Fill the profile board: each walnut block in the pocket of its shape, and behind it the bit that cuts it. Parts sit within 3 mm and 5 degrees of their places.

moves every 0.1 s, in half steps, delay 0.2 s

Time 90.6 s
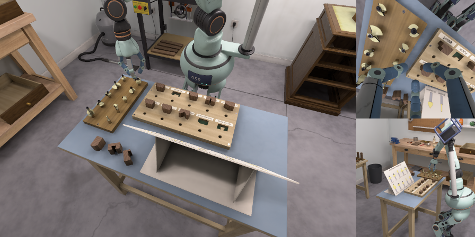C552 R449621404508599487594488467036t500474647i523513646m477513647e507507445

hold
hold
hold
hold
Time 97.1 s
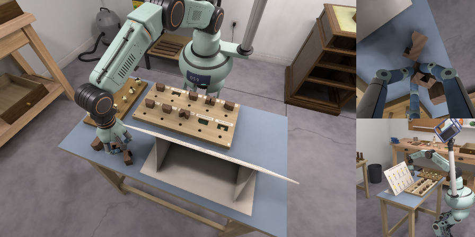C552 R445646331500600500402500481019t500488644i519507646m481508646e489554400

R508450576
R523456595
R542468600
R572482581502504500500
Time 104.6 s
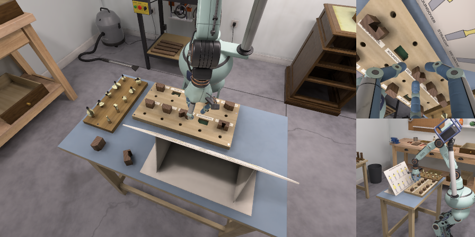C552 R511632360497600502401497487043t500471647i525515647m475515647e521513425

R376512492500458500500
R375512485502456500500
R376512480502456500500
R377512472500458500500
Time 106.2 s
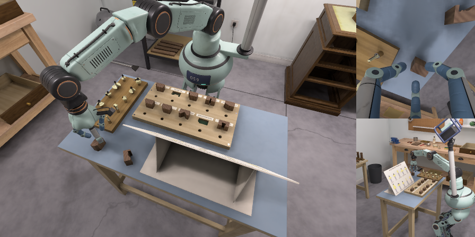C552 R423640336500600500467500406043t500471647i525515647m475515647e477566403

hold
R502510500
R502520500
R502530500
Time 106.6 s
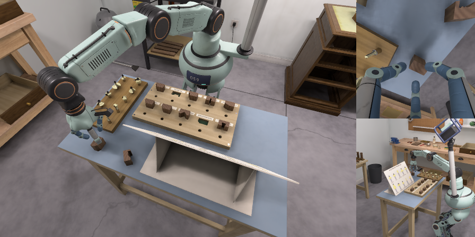C552 R422640335500600500468500405043t500471647i525515647m475515647e477567402

R500534500
R500532500
R500522498t500506500i495497500m505497500
R500514500t500502500i499499500m502499500
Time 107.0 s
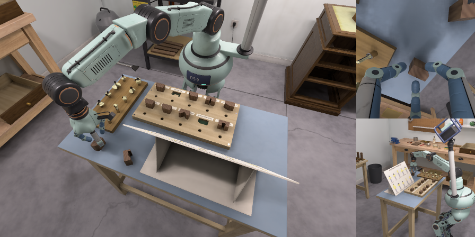C552 R423646336500600500467500405043t500471647i525515647m475515647e477569402

R500508500t500505498i494496498m506496498
Rt500506500i496497500m504497500
R500502500t500505500
Ri498499501m503499501
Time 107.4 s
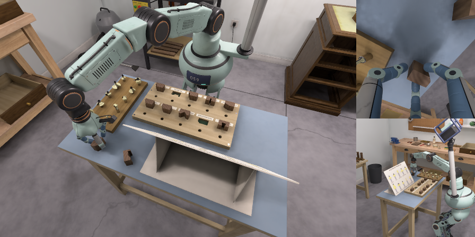C552 R423649335500600500467500405034t500475646i522513646m479512646e477570402

Ri499500500m501500500
Rt500503499i495498498m505498498
Rt500504498i493497497m507497497
Rt500505498i492496497m508496497
hold
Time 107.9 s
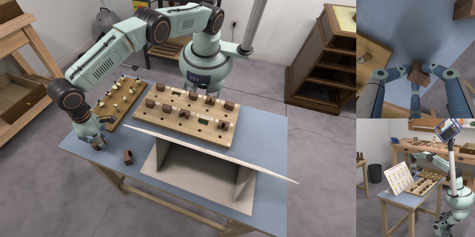C552 R423649335500600500467500405026t500481646i519511646m481510646e477570402

hold
R500492500
R502484500
R516474503500506502500
R531464507500512502500
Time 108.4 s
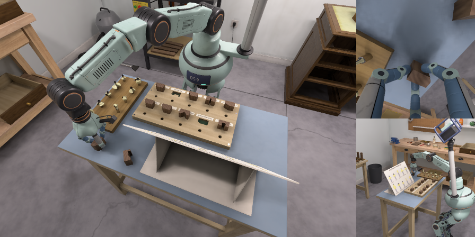C552 R423648335500600500467500405025t500481646i519510646m481510646e477569402

R553448513500522502500
R572440516500530502500
R592438519497538504500
R606444523497544504500
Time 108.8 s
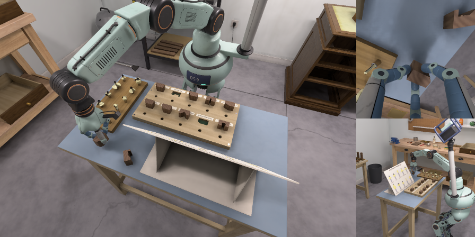C552 R431639338498600499456499410025t500481646i519510646m481510646e485550405

R613454527498548502500
R615466527498548502500
R612482524498546502500
R613492525498548502500
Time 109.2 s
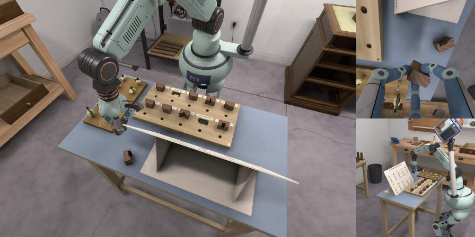C552 R454628343495600498429495430025t500481646i519510646m481510646e500528413

R612498524496548501500
R613500525496548501500
R613500525496548501500
R612502524496546501500
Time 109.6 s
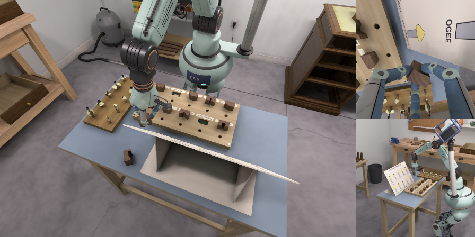C552 R478627349492600497409491459025t500481646i519510646m481510646e513518420

R612510524494548501500
R612522524494548501500
R612534524494548501500
R608542524494546501500
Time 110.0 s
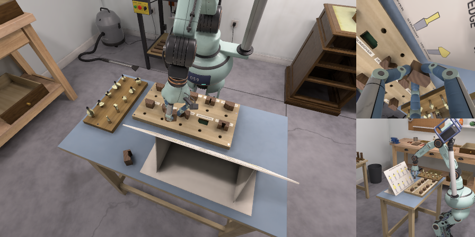C552 R502628355489599496401488494025t500481646i519510646m481510646e522513426

R596544522494540501500
R574538518494532501500
R553528513496524499500
R535518508496516499500i492498497m508498497
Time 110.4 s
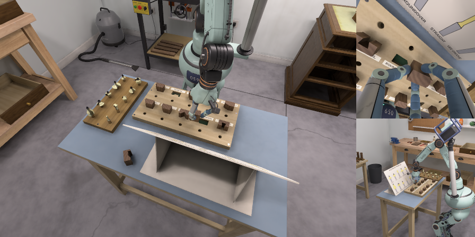C552 R524637360485599495404487525025t500481646i519510646m481510646e529513424

R517510505
R506502501500502498500
hold
hold
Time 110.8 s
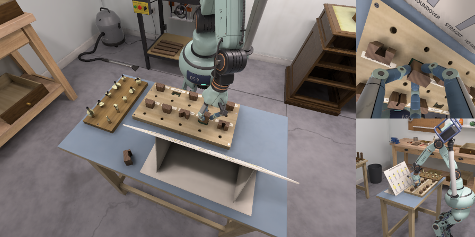C552 R530640362485599495407487535025t500481645i519510646m481510646e531514423

hold
R500506500
R498510500500500502500
R498510498
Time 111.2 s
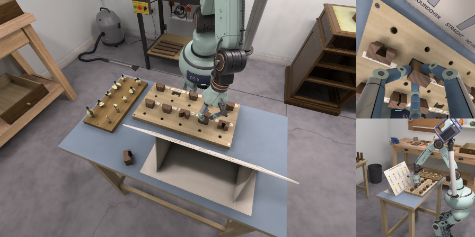C552 R530641362485599495407488535025t500481645i519510646m481510646e531514422

R500508498
R500506500
R502504502
hold
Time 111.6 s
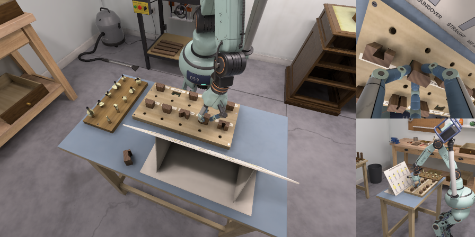C552 R530643362485599495407487535025t500481645i519510646m481510646e531515421

R504500503
R504502501504500499500
R502504498507500497500
R499504496509500495500
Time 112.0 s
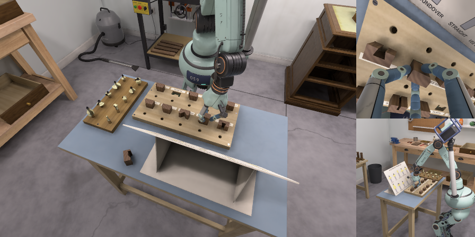C552 R531643362485599496407487535025t500481645i519510646m481510646e531515420

R497504495511498496500t500502500
R497506495507498493500
R496508499502500488500
R494508501500502488500
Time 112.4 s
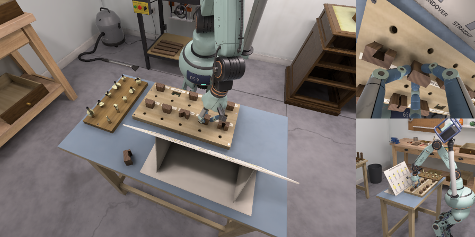C552 R531644361489599502406488533025t500481646i519510646m481510646e530517418

R494510501498502488500
R496510501498500489500
R496504501497500493500t500503499
hold
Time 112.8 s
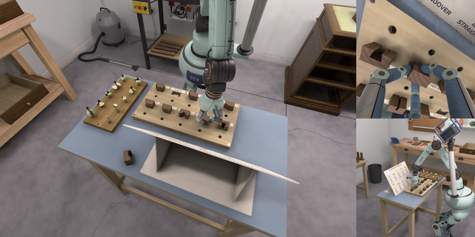C552 R530646361498600502406497534025t500481646i519510646m481510646e528518417

hold
Rt500502499i493498497m507498497
Rt500501500i497499499m503499499
Rt500499500i501500500m499500500
Rt500497500i502501500m498501500
Rt500495500i504502500m496502500
Ri503502500m497502500
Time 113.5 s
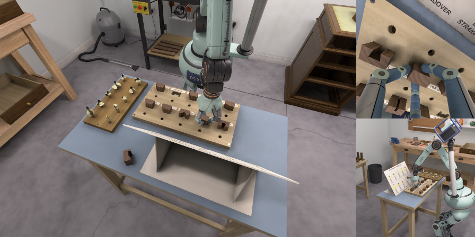C552 R529646362499600501406498534028t500480646i520511646m480510646e527517417

Rt500496500
Ri500501500m499501500
Rt500498500m500501500
hold
hold
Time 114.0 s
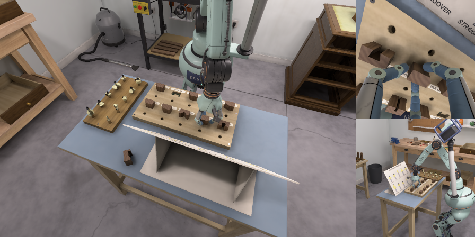C552 R529646362499600501406498534036t500474646i523513646m477513646e527517417

R500494500
R500486500
R500474500
R498462500502498500500t500497500i503502500m497502500
R486454500500488500500
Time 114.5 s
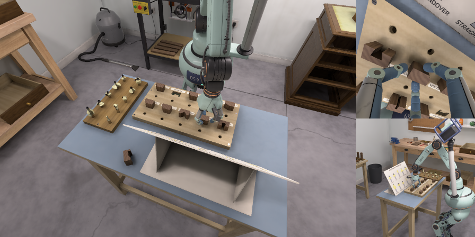C552 R529643362499600501406499534036t500474646i523513646m477513646e528516419

R469448501500476500500t500497500
R449454504498462500500
R432466505498448500500
R414484508498432502500
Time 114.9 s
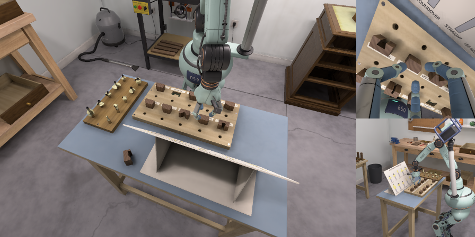C552 R523633362499600500401499517043t500471646i526515646m475515647e526512426

R397498507495420503500
R391506508495416503500
R392508506497416504500
R390508506497412506500
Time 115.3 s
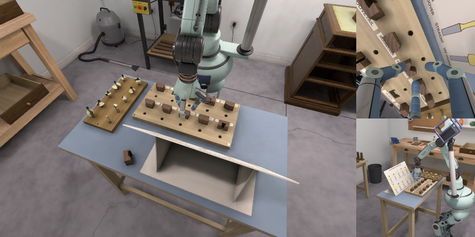C552 R502631363499600496407498463043t500470647i526515646m474515647e520511429

R392510504495414507500
R392510502495414507500
R392510501497414508500
R391512496496414510500
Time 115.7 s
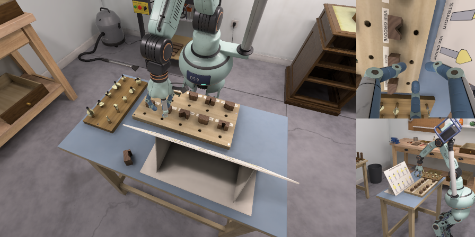C552 R479633363500600492447493415043t500470647i526515646m474515647e511514426

R393512486494418511500
R402512468496430510500
R413512447497442508500
R442512422497456508500
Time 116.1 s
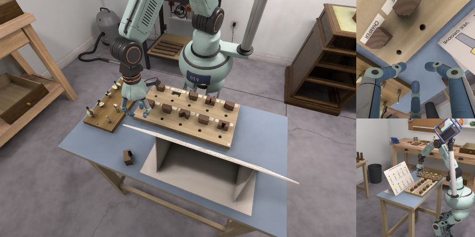C552 R456636359500599488504488401043t500470647i526515646m474515647e500522422

R475510405497474506500
R501510393499486504500
R514510393
R517508408
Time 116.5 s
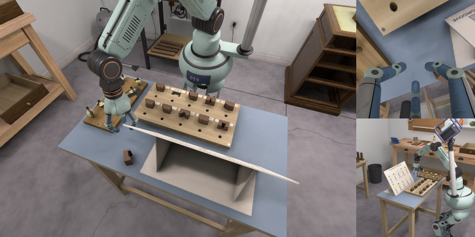C552 R449638340500599487527488405043t500470647i526515646m474515647e493535411

R516506428
R512504449
R508504467
R503502482
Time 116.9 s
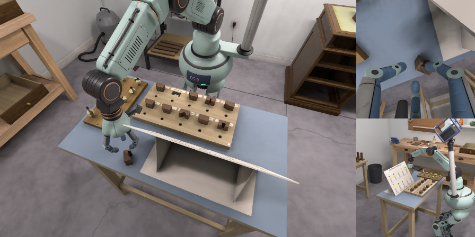C552 R452639324499599488527488405043t500470647i526515646m474515647e494546402

hold
hold
hold
R500510500
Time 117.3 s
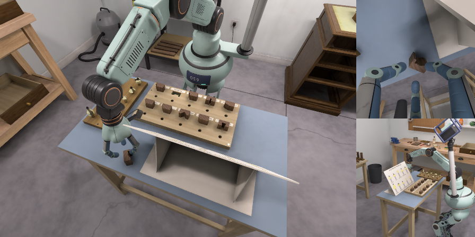C552 R453640322499599487527488405043t500470647i526515646m474515647e494548401

R500520500
R500528500
R500534500
R500532500
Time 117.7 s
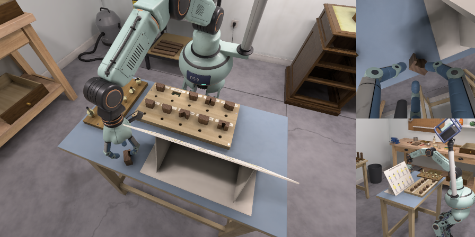C552 R453643322499599487527488405043t500470647i526515646m474515647e493549400

R500524500t500506500i495497500m505497500
R500516500t500512500i490494500m510494500
R500508500t500512500i490494500m510494500
Rt500501499i498499499m502499499
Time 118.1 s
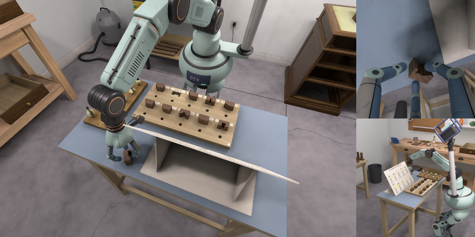C552 R453649322499599487527488405035t500475647i522513647m478513647e493552399

Rt500505498i494496497m507496497
Rt500501499i498499499m502499499
Rt500506499i494497498m506497498
Rt500505499i494497498m506497498
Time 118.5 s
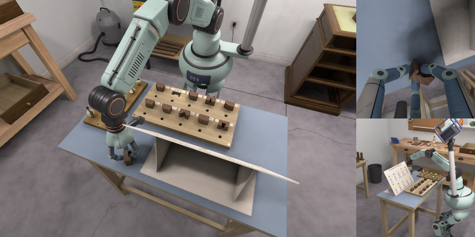C552 R453649322499599487527488405020t500482645i516509645m485509645e493552399

hold
hold
Ri494497498
hold
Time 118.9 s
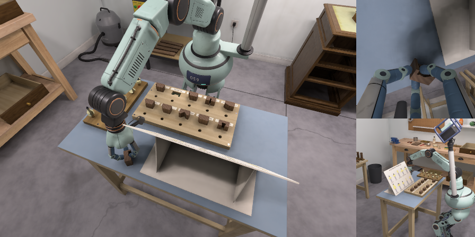C552 R453649322499599487527488405017t500484646i515509646m486508645e493552399

hold
R500494500
R500484502500502500500
R499470516500510500500
R500458535500520500500
R503446555500534498500
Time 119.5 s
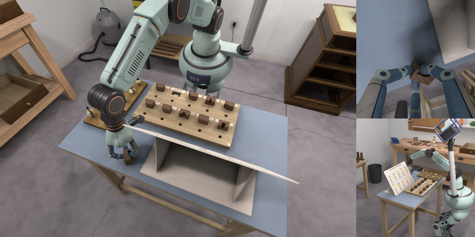C552 R453646323499599487524488404017t500484646i515509646m486508645e493549400

R506440574502548498500
R513446595502562498500
R520460611502570500500
R527478618502574500500
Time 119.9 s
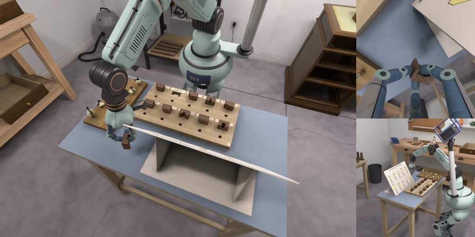C552 R454634338495599488491488401017t500484646i515508646m486508645e498532411

R536492613502576500500
R545500611500576500500m505499498
R553500606500576502500
R562500601498576502500
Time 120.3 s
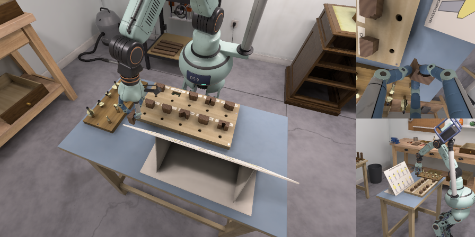C552 R460631363489599492440487421017t500484646i515508646m486508645e506517425

R571500597497576504500
R578500590495574503500
R585502585495574503500
R589512575493574505500
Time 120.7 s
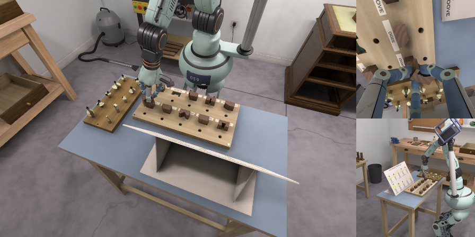C552 R475631385483598496407483467017t500484646i515509646m486508645e517507439

R592524570493574507500
R582532554493562505500
R568534540493550503500
R550530527495538503500
